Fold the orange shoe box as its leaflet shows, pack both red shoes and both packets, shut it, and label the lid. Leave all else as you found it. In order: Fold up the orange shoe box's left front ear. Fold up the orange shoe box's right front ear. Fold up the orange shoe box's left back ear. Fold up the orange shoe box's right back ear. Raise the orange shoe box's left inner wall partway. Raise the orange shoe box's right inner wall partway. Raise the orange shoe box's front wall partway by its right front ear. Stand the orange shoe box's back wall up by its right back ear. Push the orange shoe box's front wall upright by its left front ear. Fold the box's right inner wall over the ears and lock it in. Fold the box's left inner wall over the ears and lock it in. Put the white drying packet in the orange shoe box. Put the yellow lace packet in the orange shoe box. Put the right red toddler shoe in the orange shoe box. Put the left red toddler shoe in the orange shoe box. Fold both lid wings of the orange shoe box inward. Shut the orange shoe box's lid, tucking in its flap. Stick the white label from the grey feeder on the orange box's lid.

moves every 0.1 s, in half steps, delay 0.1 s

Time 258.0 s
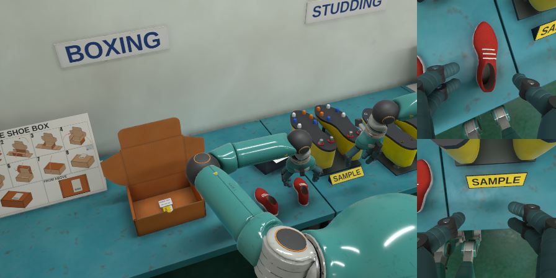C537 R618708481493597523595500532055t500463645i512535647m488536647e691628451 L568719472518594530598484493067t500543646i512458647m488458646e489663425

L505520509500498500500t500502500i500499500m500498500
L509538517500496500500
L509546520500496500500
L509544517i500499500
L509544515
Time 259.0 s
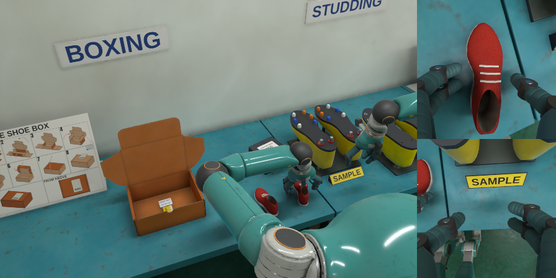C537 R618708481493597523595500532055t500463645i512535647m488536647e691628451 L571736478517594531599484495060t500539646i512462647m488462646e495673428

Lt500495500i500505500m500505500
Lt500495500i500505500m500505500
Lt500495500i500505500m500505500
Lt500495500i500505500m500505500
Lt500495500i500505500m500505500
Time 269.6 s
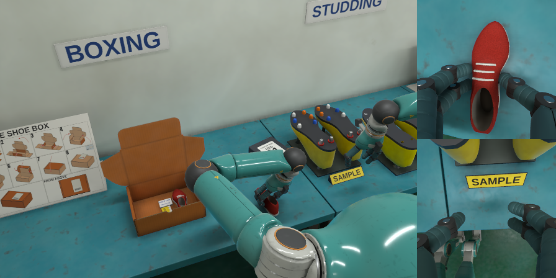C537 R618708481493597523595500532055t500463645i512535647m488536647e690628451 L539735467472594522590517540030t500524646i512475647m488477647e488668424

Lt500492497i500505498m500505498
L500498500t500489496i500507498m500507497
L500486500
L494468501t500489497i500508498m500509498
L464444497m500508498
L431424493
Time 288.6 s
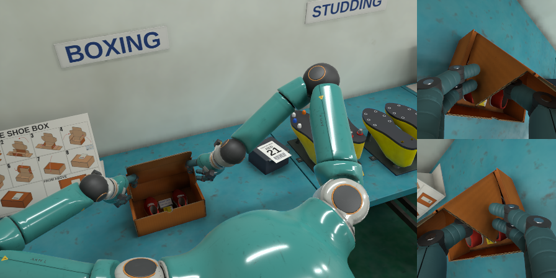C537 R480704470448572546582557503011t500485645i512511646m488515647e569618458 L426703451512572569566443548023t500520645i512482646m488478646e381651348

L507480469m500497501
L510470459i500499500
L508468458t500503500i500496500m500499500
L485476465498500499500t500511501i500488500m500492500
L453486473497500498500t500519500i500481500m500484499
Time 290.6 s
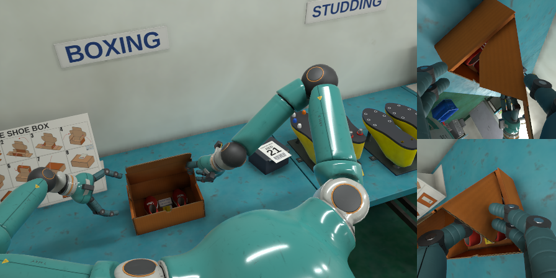C537 R480704469448570548582557505011t500485645i512511646m488514647e568619459 L416704447565564541503444583098t500558646i512443646m488443647e381656350

L498514516480494464500
L498514516480494464500
L496514515479494465500
L497512510486496476500
L499504504495498491500
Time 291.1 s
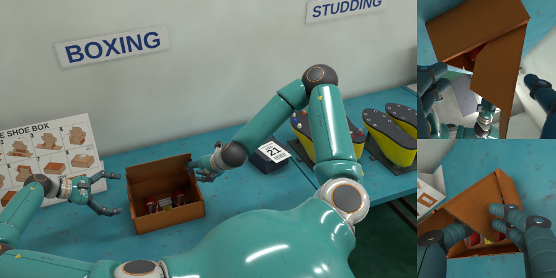C537 R480704469448570548582557505011t500485645i512511646m488514646e568619459 L415707451580549535485461591098t500558646i512443646m488443647e382665359

L500500500
hold
hold
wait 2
L502502501
hold
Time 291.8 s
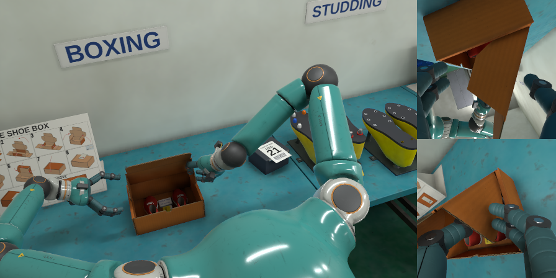C537 R480704469448570548582557505011t500485645i512511646m488514647e568619459 L415707451581548535484462591098t500558646i512443646m488443647e382666359

hold
hold
L503500505503504500500
L511500512506506502500
L524500514e503496512
L538500513e501494511
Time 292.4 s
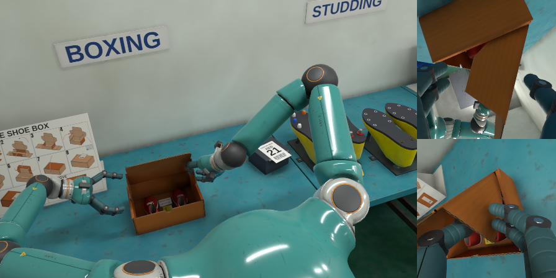C537 R480704469448570548582557505011t500485645i512511646m488514646e568619459 L418707453581547534486459590098t500558646i512443646m488443647e382666361

L547500515e503498510
L547502517498500499500e505500517
R499500502499500502500 L535508520484498498500e509502533
R499500502497500500500 L518520522469498493500e517506547
R500498503 L500526526464498494500
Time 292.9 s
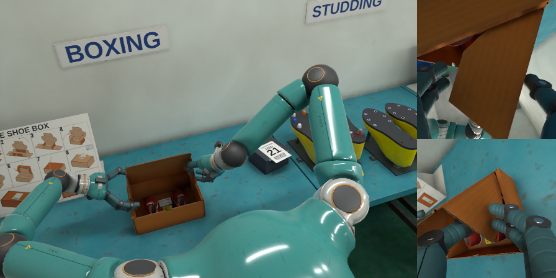C537 R480704469448571548582558504011t500485645i512511646m488514647e568619459 L428710458582549529485470594098t500558646i512443646m488443647e385666368

R499496504497500500500 L493528525464498494500
R498498503497500500500 L495522519470498496500
R499498502 L498516512478500498500
L499508504488500498500
hold
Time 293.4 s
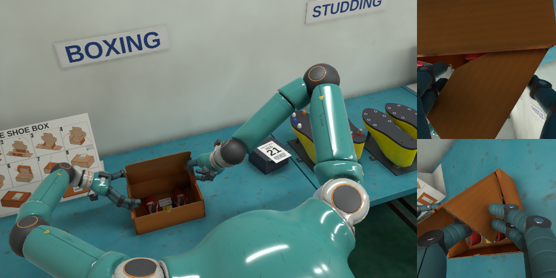C537 R480703470448571547582557504011t500485645i512511646m488514647e569619459 L427714461584551518483494598099t500558646i512443646m488443646e390669380

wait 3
Rm500498500
Rt500501500m500500501
Rt500498500i500502500m500502500
Rt500497500i500503500m500503500
Rt500495500i500505500m500504500 Lt500499500m500501501
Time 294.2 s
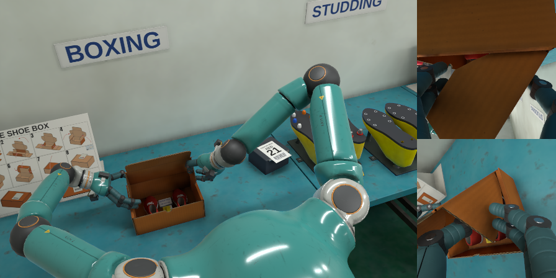C537 R480703470448571547582557504014t500483646i512512646m488515647e569619459 L427715461584551518483493598099t500559646i512443646m488443646e390669379

Ri500507500m500505500
R500502500498500499500m500505500
Rm500505500
Rm500503500
Ri500501500m500499500
R503492493 Lm500502500
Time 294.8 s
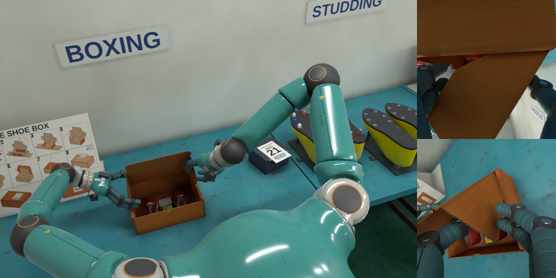C537 R480704470448572546582557503024t500479646i512519646m488522647e569619459 L427715461584551518483493598099t500559645i512443646m488442647e390669379

R512480476
R517472463e512474484
R520470459e512472482
R524464476497496495500t500505500i500496500m500495500e531466474 Lt500498500m500501500
R537458502490488484500e558458462
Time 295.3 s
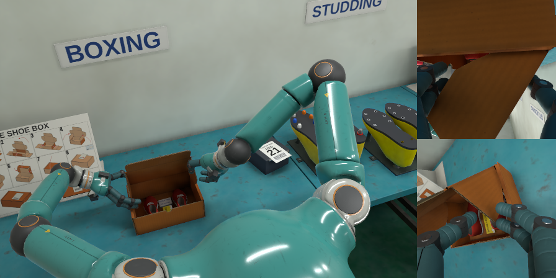C537 R484698462448572546582557503023t500479646i512520646m488520647e574612454 L427715461584551518483494598098t500559645i512443646m488443647e390669380

R545450518485484480500t500505500i500496500m500495500e575462457 Lm500500499
R526444526483482479500t500505500i500496500m500495500e557482474 Lm500499500
R499444530482480478500t500505500i500496500m500495500e524506499 Lm500499500
R479440532482480478500t500505500i500496500m500495500e495520516
R463434534480478474500t500505500i500496500m500495500e460522527
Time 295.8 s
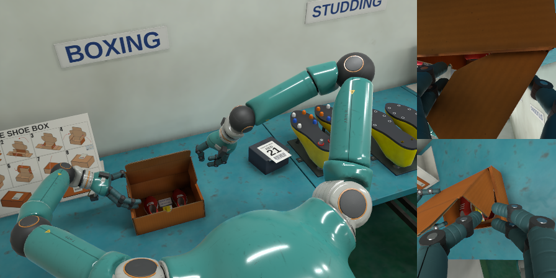C537 R489682469458587525591540510007t500488646i512513646m488511647e584609450 L427715461584551518483494598098t500558645i512443646m488443647e390669379

R447428534480474471500t500505500i500496500m500495500
R428440519480476477500t500505500i500496500m500494500
R413464500484482482500i500495500
R404484479488486486500i500495500
R398496467493490489500i500499500
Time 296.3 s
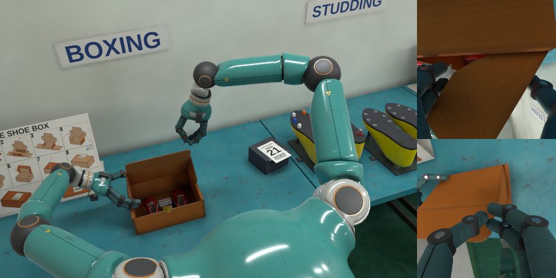C537 R470669471475597503594524523000t500494646i512507647m488505647e557612454 L427715462584551518483494598098t500558645i512443646m488443647e390668379

R396504463495492491500t500507497i500496498m500494497e379512475
R396504463493494492500t500514493i500492496m500489495e377518465 Lt500498501
R396502463495494493500t500521487i500485492m500483491
R399504466495494493500t500517490i500487494m500485493
R433502478497496495500t500511494i500493496m500490495
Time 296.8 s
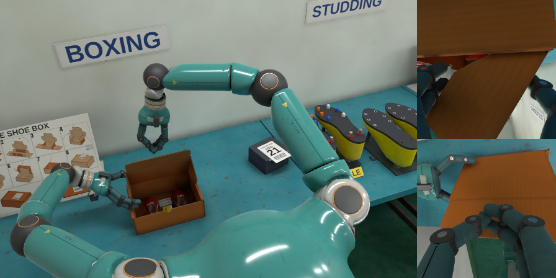C537 R444670461482598497594518528000t500499644i512504645m488502646e523619444 L427715461584551518483494598098t500558646i512443646m488443647e390669379

R473502492t500505498i500498499m500495498
Rt500499500i500503501m500501500
Rt500499500
hold
Lt500498500
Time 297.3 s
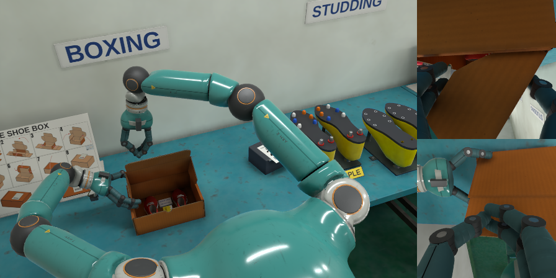C537 R439670459484599495594516529000t500497644i512506646m488504646e519622441 L427715461584551518483494598098t500558646i512443646m488443647e390669379

hold
R500500500i500499500
hold
hold
R499510494
R503520487
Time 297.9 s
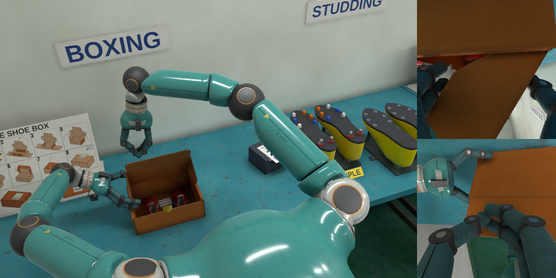C537 R438671458484599496594517529000t500496644i512505646m488504646e519621442 L427715461584551518483494598098t500558646i512443646m488443647e390669379

R507522482502500501500
R507518478504498501500
R507520475506498502500
R507524475506500502500m500499500
R507528478506500502500
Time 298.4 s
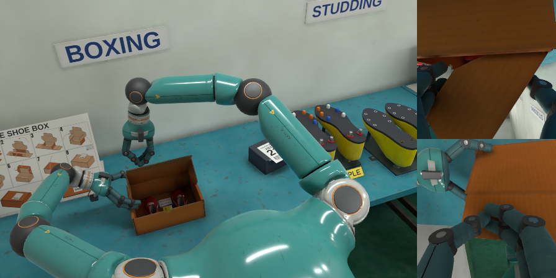C537 R440676453483598500594517530000t500496644i512505646m488504646e524618444 L427715461584551518483493598099t500558646i512443646m488441646e390669379

R507532482506500502500 Lm500502500
R507536482510500503500 Lm500503500
R505534484515500504500t500501499 Lt500499500m500504501
R504524488
Rt500501499 Lm500504501
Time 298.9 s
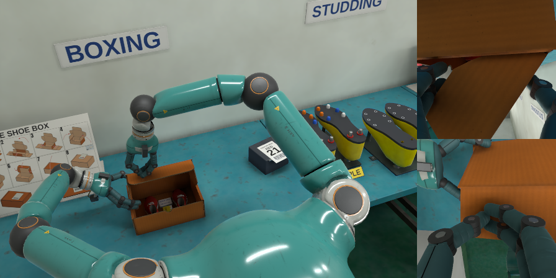C537 R442683449479598508593517531000t500496644i512505646m488502645e527615444 L427715461584551518483492598099t500558645i512443646m488441646e390669379

Rm500501500 Lm500505501
Rt500501499
R500506497 Lm500505501
R502512488 Lt500499500m500505501
R505522481503502500500m500501501
R506534477513502503500t500501500 Lt500499500m500505500
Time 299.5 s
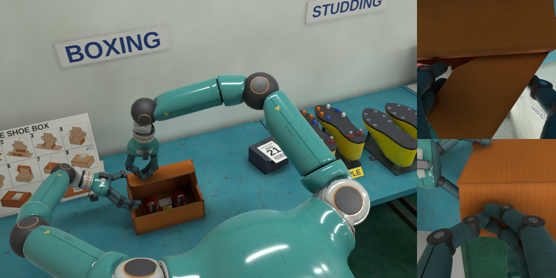C537 R442684448479597509593517531000t500495644i512505646m488503645e527615444 L427715461584551518483492598099t500558645i512443646m488442647e390669379

R506540477523500506500t500500499m500502501e497470472
R505542484527500508500t500500499e492468465 Lm500505500
R502538494527500508500 Lm500504501
R499536504523500506500t500501500 Lm500503501
R497532510522500505500e481498482 Lm500502501
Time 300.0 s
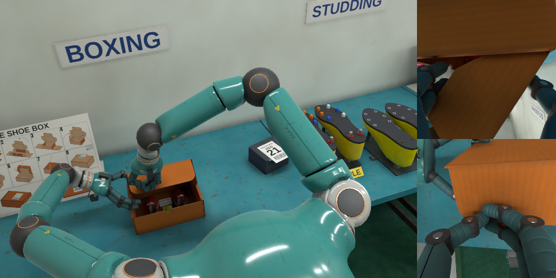C537 R443694445473591530592516535000t500494643i512503644m488504645e525608436 L427715461584551518483493598098t500559645i512443646m488445647e390669379

R496524512519500505500e485506493
R496518512512500504500e490506497
R497512507506500502500m500500501e493506499 Lm500501500
Lt500497501
Rm500499500 Lm500500501
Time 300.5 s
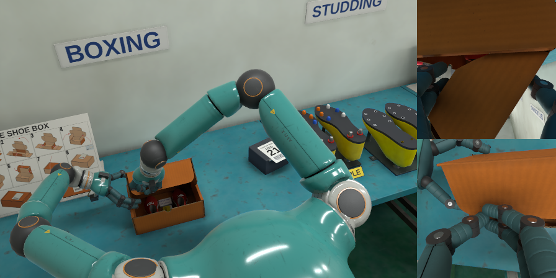C537 R442697447470587539592515537000t500495644i512503644m488504646e523609434 L427715461584551518483493598098t500559645i512443646m488445647e390669379

R499502504 Lm500499500
Lt500501500i500496500m500496500
L500502497499504502500t500505500i500494500m500492499
R499504504 L498502493496508505500t500505500m500492499
R498504506501502498500m500499500 L495500493495514509500t500505500m500495500
L493498497492520514500
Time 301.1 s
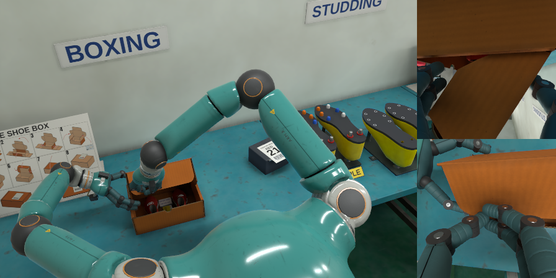C537 R442697447470587540592515536000t500495644i512503644m488504646e523609434 L426715460583554512489494599111t500565645i512437647m488436646e391668382

R498502506500502500500 L490496500491524518500i500499500m500501500
L489496501494528521500m500501500
L486498504499534520500
R499504504 L485502506507538521500
R501516498504502501500 L486510504521538522500
